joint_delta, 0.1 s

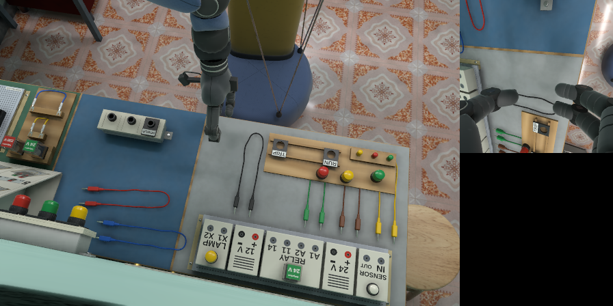R joints 117 34 -113 135 -69 -8 14, 623 -102 100, 32 6 -95, -95 11 -31, 52, tips 0 -38 162, 15 36 163, -15 36 163. Torso joints 572. Base. Camera 1008 -26 949, -34 -5 -94, -9 100 -2

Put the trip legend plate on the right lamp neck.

R481450519478511500531500t500499500i500500500m500500500 B500500500
